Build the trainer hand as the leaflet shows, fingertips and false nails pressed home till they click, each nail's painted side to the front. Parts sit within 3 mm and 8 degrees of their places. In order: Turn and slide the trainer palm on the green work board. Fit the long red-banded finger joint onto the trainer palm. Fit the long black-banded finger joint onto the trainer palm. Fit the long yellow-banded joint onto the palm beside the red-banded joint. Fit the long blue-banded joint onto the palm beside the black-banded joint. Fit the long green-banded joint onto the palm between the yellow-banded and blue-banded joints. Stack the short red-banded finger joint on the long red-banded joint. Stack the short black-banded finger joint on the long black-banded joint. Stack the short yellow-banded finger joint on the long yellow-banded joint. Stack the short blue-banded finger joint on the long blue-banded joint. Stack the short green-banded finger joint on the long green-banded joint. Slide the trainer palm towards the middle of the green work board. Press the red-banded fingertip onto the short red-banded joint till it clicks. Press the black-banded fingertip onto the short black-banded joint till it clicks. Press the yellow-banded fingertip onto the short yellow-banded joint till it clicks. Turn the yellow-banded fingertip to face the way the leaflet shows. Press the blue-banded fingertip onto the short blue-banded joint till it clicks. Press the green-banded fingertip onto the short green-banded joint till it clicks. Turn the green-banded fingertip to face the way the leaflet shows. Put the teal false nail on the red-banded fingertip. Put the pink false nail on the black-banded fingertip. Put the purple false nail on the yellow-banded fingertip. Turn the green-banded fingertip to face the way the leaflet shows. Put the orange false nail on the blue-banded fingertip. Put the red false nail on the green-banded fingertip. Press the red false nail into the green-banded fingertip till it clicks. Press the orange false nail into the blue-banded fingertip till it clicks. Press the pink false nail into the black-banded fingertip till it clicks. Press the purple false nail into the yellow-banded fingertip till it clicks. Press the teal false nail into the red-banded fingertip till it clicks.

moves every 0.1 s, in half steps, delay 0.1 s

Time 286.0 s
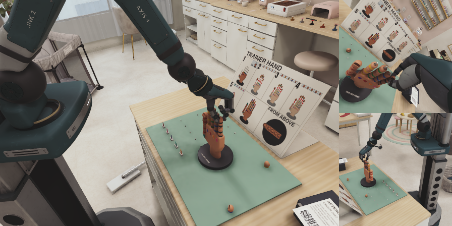C536 R524616397504599489596499527002t515534624i517558626m506544571e447489385

R498500502492488499500t501513496i501485494m500500497
R496500504486478495500t501511497i501486495m500500497
R494500505479470492500t501510497i501488496m500500497
R494500505479470490500t501506498i501492497m500500497
R496500502483476491500t501508498i502490497m500500497
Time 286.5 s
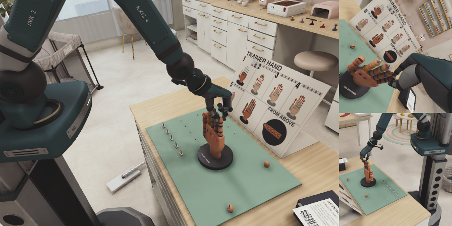C536 R524615397510597479590500543002t515534624i516559626m506544567e447489386

R498500502490486495500t500509497i502488496m500500497
R498500502496494498500t500508498i502489497
Rt499506498i501491497m500501498
Rm500501499
Rt500508498i502489496
Rt500504499i501495498
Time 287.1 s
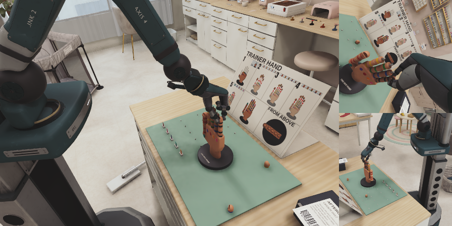C536 R523616397516595474586500551003t516534624i516559626m506545563e447489387

Rt501500500i500500501m500499500
Rt500498500i499502500
Rt500496500i499504500
Rt500493500i500507499m500500502
Rt500495500i500507499m500500504
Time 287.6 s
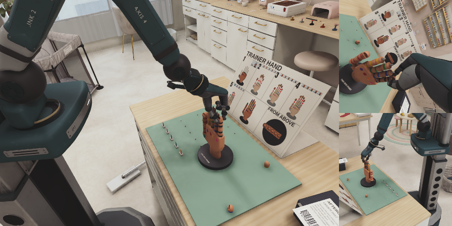C536 R523616398516595474586500551007t516531624i515562626m506544563e447489387

Rt500498500i500504499m500498506
Ri500500499m500499507
R502500498504506502500i500499500m500500504
R502500498510516505500m500501504
R502500498515522507500m500500502
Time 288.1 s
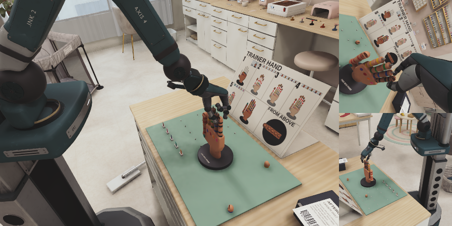C536 R523616397514596475588500548012t516528624i515567625m506543570e447489386

R502498498517524509500m500500502
R502498498513518507500m500500502
hold
hold
R500480496502502500500t500498500i500501500
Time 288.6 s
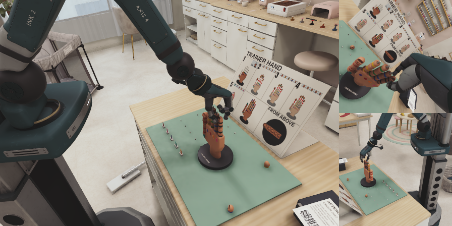C536 R523615397506598484594500535012t516528624i515567625m506543573e447489386

R501460494504506500500
R505460484508514501500
R510476475512522503500
R521500470516528503500
R531520469518532500500
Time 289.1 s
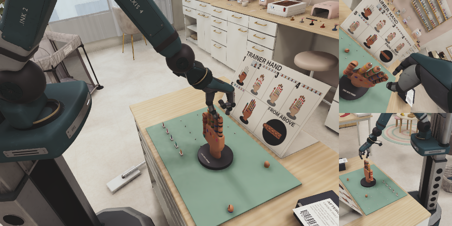C536 R525609394503599490597499524014t516526624i515567625m506543574e444486383

R549550469518530500500
R566572474516528501500
R576586477514524501500
R577588481512520501500
R575588483510516499500
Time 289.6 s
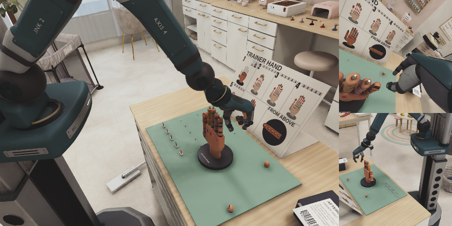C536 R540625388501600504600499499015t516526624i515568625m506543574e461503381

R575590485510516499500
R573590487508514497500
R571586488508512497500
R561572491508512497500
R547556492506510497500
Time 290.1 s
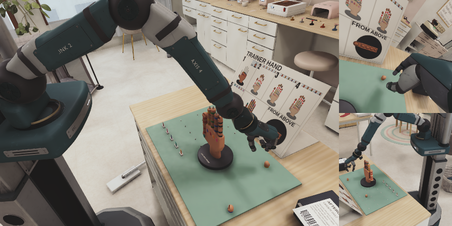C536 R559647385501599512599500485015t516526624i515568625m506543574e475528379

R526532496
hold
hold
R500500498500500500500
hold
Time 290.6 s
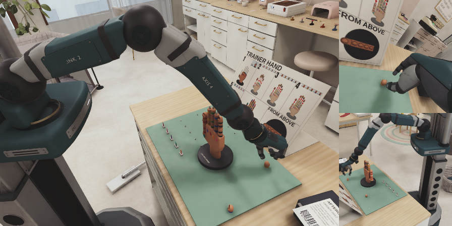C536 R563653385503599514598500482015t516526624i515568625m506543574e477534379

hold
R501520508500498500500
R499542516
R499554514500498500500
R501548506
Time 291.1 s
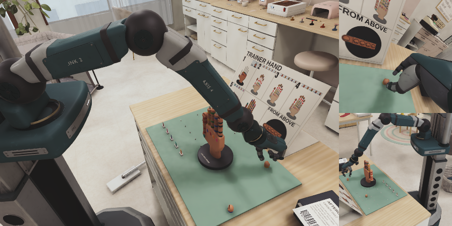C536 R563658387502599514599500483015t516526624i515568625m506543574e478540380

R500530502
hold
hold
hold
hold
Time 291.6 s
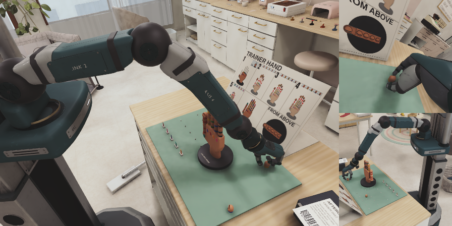C536 R564664387502599514599500483015t516526624i515568625m506543574e478543380

Rt500505500i500495500
hold
Ri500495500
Rt499504500i500495500
Rt499504500i500495500
Rt499504500i500495500
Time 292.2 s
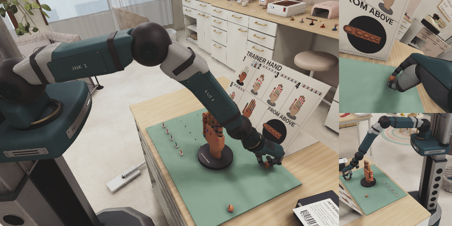C536 R564664387502599514599500483006t515531625i515561626m506543574e478543380

Rt500502499i500497499
Rt501506498i501493498m500500499
Rt501510497i502490496m500500497
hold
R500498500t501511497i502489497m500500497
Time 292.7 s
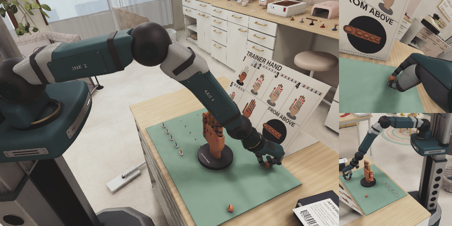C536 R564664387502599514599500483004t515532624i516559625m507544572e478543380

R496482500i501490497m500500497
R490460505m500500497
R477438512500498500500m500500497
R462426521500496500500
R452418526500494500500m500500497
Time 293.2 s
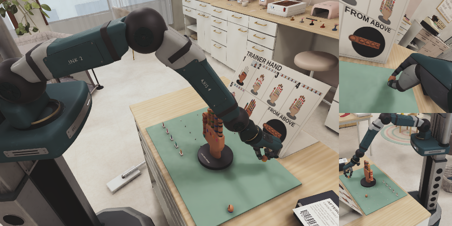C536 R559652389503599514599500485004t515533624i516559626m507544568e476530381

R450412529500494500500
R448410529500494502500
R448412529500494502500m500500497
R448412529500494502500
R448412529500494502500
